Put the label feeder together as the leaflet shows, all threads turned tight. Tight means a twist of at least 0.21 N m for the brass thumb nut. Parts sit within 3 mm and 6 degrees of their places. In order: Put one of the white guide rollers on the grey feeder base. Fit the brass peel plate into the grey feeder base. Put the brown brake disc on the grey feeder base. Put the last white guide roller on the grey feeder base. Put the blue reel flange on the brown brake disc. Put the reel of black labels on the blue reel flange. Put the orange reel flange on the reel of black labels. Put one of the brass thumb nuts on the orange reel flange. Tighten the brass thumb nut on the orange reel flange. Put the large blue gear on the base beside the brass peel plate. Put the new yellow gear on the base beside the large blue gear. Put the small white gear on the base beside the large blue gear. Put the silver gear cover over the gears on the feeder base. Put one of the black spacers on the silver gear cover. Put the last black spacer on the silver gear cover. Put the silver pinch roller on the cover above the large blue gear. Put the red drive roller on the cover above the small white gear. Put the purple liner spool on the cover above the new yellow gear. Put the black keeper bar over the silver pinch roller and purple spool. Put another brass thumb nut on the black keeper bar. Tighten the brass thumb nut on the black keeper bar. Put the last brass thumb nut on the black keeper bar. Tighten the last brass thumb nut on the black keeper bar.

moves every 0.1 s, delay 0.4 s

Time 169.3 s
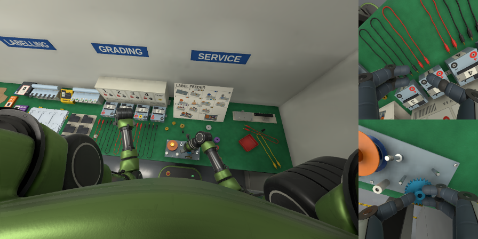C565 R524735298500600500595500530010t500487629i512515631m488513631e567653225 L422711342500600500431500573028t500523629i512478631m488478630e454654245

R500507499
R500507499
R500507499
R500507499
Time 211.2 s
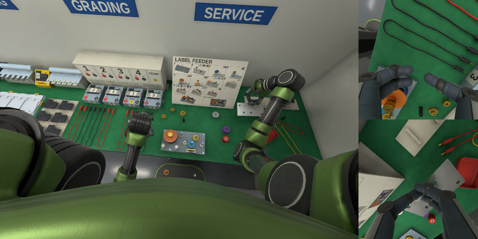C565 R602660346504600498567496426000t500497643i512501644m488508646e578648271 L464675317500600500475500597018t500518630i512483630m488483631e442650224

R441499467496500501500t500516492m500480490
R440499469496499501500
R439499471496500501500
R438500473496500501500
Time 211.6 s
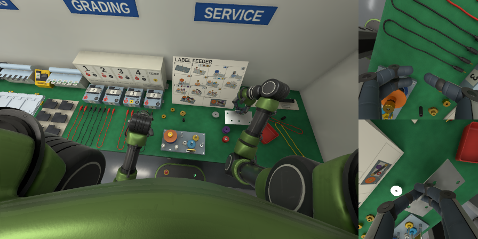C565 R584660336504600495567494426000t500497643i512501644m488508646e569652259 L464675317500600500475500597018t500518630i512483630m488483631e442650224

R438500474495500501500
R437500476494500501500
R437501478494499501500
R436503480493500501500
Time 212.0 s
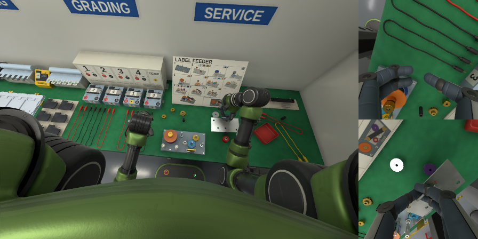C565 R560660325503599490567491427000t500497644i512501644m488508646e563654249 L464675317500600500475500597018t500518630i512483630m488483631e442650224

R438506481493500500500
R447511485494500500500
R459515489496500499500m500479489
R476513494
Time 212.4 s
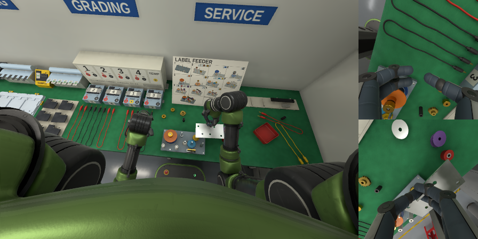C565 R538661318503598483568485428000t500497644i512501644m488508646e561654246 L464675317500600500475500597018t500518630i512483630m488483631e443650224

R489507497499500500500
hold
hold
R500499499500500501500
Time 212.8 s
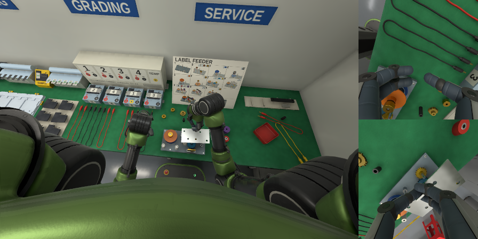C565 R524666314505597478567481429000t500496644i512501644m488508646e560654246 L464675317500600500475500597018t500518630i512483630m488483631e443650224

R500499499
hold
R500500499
R500506500499503503500
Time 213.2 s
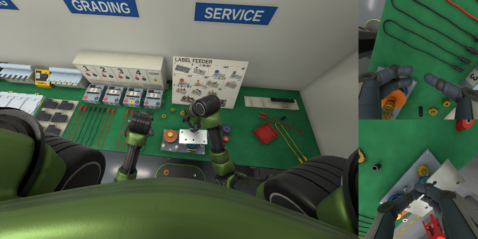C565 R524666314504597478568481429000t500496644i512501644m488508646e560654246 L464675317500600500475500597018t500518630i512483630m488483631e443650224

R500511500499506505500
R501512500
R501509499t500515492m500479488
R501505499500501501500
R500503499
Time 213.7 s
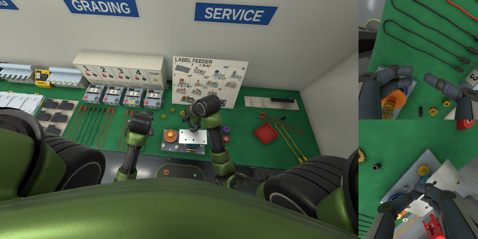C565 R524667314502597477567482428000t500496644i512501644m488508646e560655245 L464675317500600500475500597018t500518630i512483630m488483631e443650224

R500501499
R500501498
hold
R498500499
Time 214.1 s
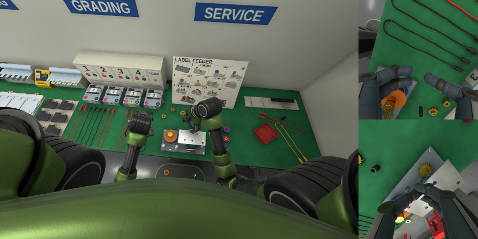C565 R524670314498597477564484425000t500496644i512501644m488508646e561655243 L464675317500600500475500597018t500518630i512483630m488483631e443650224

R498500500
R499501501
R501502501
R501503499
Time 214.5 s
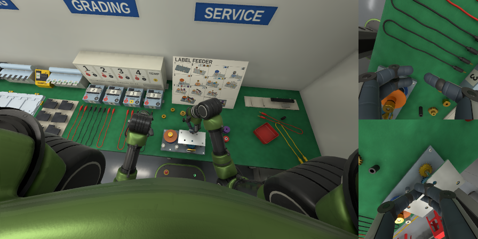C565 R524671314498597477564484425000t500496644i512501644m488508646e561655242 L464675317500600500475500597018t500518630i512483630m488483631e443650224

hold
hold
hold
R500496499
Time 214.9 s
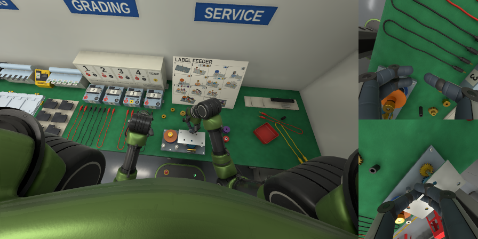C565 R524671315498597477564484425000t500496644i512501644m488507646e561655242 L464675317500600500475500597018t500518630i512483630m488483631e443650224

R499493499
R499492499
hold
hold
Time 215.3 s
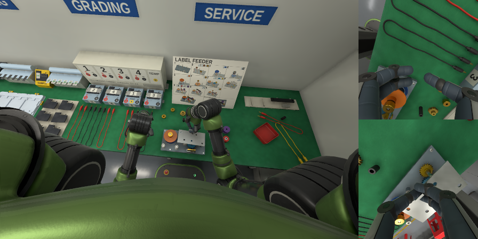C565 R524672314498597477564484425000t500496644i512501644m488507646e561655242 L464675317500600500475500597018t500518630i512483630m488483631e443650224

hold
R500499499
hold
hold
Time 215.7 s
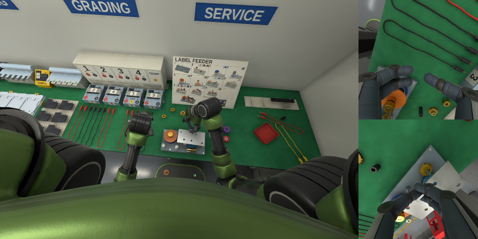C565 R523670314498597477564484425000t500496644i512501644m488507646e561655243 L464675317500600500475500597018t500518630i512483630m488483631e443650224

hold
Rt500514493m500479488
R501499499
hold
R501500499
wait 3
R501497499503498498500
R502495498506496497500
R502496498
R501499498503498498500
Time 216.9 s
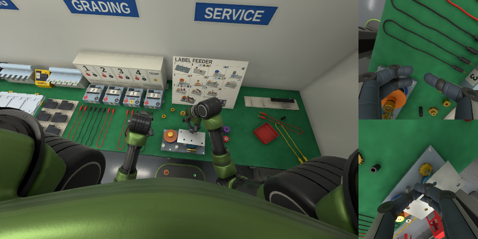C565 R524670314498597477564484425000t500496644i512501644m488507646e561655243 L464675317500600500475500597018t500518630i512483630m488483631e443650224

R500502499
R500503499
R501504500
hold
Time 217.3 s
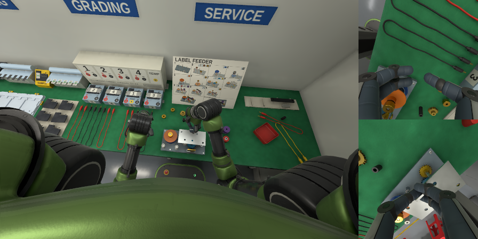C565 R524669314501598482566486427000t500496644i512501644m488507646e562655241 L464675317500600500475500597018t500518630i512483630m488483631e443650224

R501502499
R501501497
R499501497
R498500498
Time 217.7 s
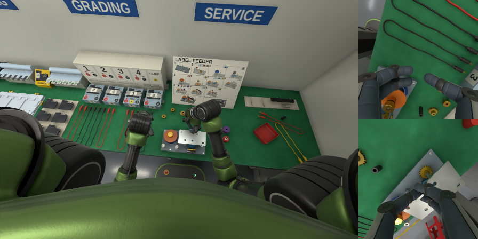C565 R524670314502598482567486427000t500496644i512501644m488507646e562655241 L464675317500600500475500597018t500518630i512483630m488483631e443650224

R498501500
R499501501
R500502501m500478487
R501503499
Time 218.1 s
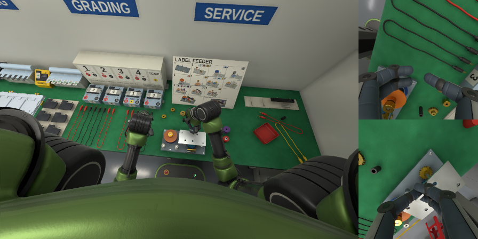C565 R524671314502598482566486427000t500496644i512501644m488507646e562655240 L464675317500600500475500597018t500518630i512483630m488483631e443650224

hold
hold
R500501498
hold
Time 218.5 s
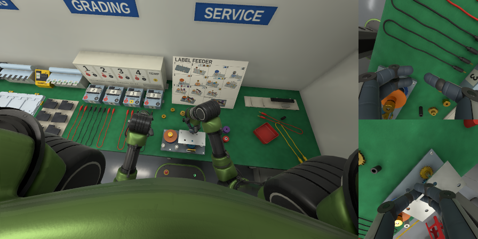C565 R524671314502598482567486427000t500496644i512501644m488507646e562655241 L464675317500600500475500597018t500518630i512483630m488483631e442650224

hold
R500496498
R500493499
R500492499
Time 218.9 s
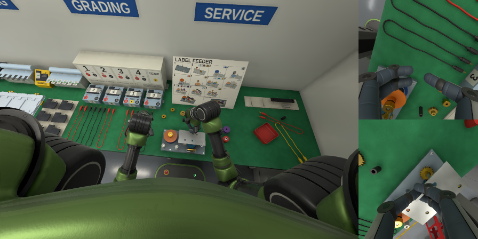C565 R524672314502598482566486427000t500496644i512500644m488507645e562655240 L464675317500600500475500597018t500518630i512483630m488483631e443650224

R500494499
hold
hold
hold
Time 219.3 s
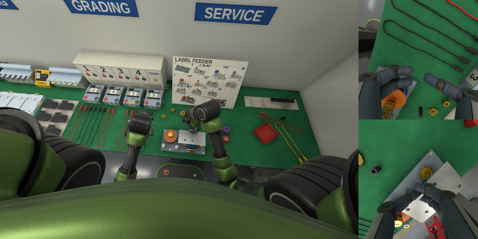C565 R524671314502598482566486427000t500496644i512500644m488507645e562655241 L464675317500600500475500597018t500518630i512483630m488483631e443650224

R500498498505500498500
R500497497509500497500
R501499496
R501501497
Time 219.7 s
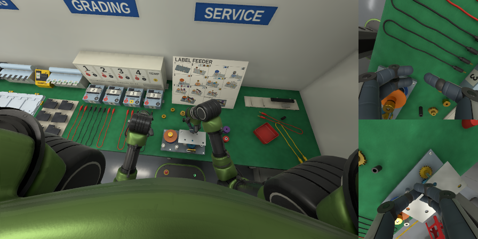C565 R524670314502598482566486427000t500496644i512500644m488507645e562655241 L464675317500600500475500597018t500518630i512483630m488483631e443650224

R501503499501500500500
R501503500
hold
R500501498
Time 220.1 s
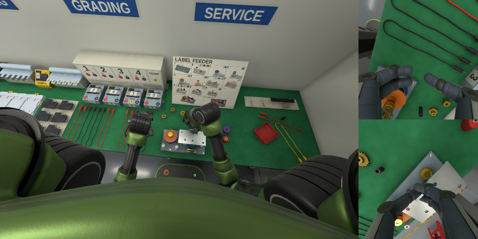C565 R524669314504599490566489426000t500496644i512500644m488507645e563655237 L464675317500600500475500597018t500518630i512483630m488483631e443650224

hold
R498500498
R498500500
R499501501
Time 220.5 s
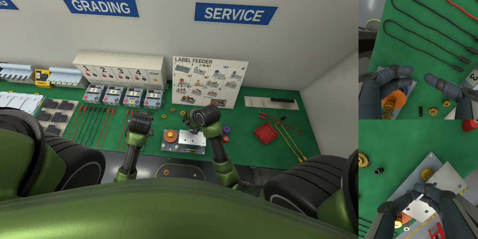C565 R525670314504599490566490426000t500496644i512500644m488507645e564655236 L464675317500600500475500597018t500518630i512483630m488483631e443650224

R500502501
R501503499
R501503498
hold
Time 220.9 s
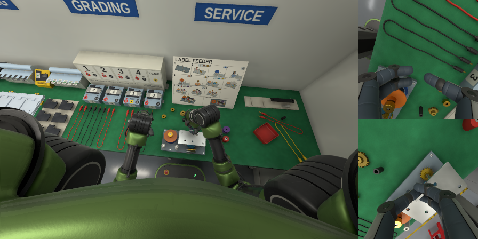C565 R524671314504599490566490426000t500496644i512500644m488507645e564655237 L464675317500600500475500597018t500518630i512483630m488483631e443650224

hold
R500497499
R500493499
R500493499
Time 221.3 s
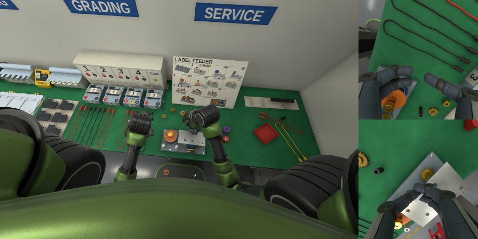C565 R524671314504599490566490426000t500495644i512500644m488506645e564655236 L464675317500600500475500597018t500518630i512483630m488483631e443650224

R500494499
hold
hold
hold
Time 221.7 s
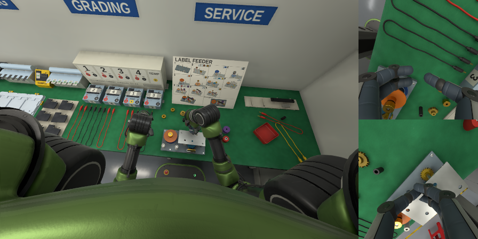C565 R524670314504599490566490426000t500495644i512500644m488506645e563655237 L464675317500600500475500597018t500518630i512483630m488483631e443650224

R500499500501500499500
R499498500503500499500
R499500500
R500502499
R501503500
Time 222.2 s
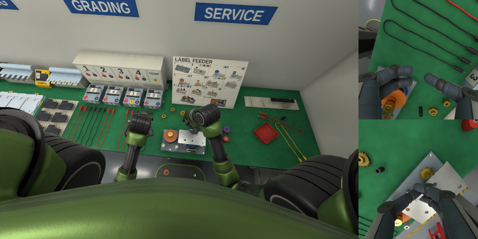C565 R524669314505599490566490426000t500495644i512500644m488506645e563655237 L464675317500600500475500597018t500518630i512483630m488483631e443650224

R501503500
R501502499
R500501498500499499500
R499500497
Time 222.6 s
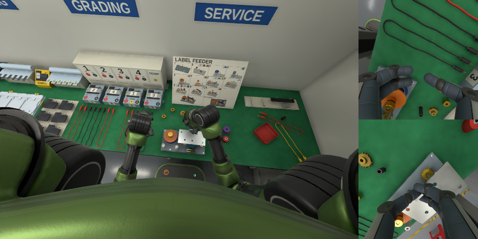C565 R524670314505600493566491426000t500495644i512500644m488506645e564655236 L464675317500600500475500597018t500518630i512483630m488483631e443650224

R498500498
R499501500
R499501501
R500502501
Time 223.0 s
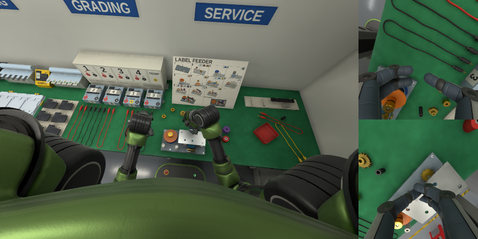C565 R524671314506600493566491426000t500495644i512500644m488506645e564655236 L464675317500600500475500597018t500518630i512483630m488483631e443650224

R501503499
hold
hold
Rt500516492m500480489
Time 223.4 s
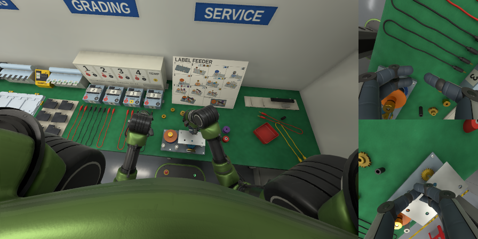C565 R524671314506600493567490426000t500495644i512500644m488506645e564655236 L464675317500600500475500597018t500518630i512483630m488483631e443650224

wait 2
R500497498
R500493498
R500493499
hold
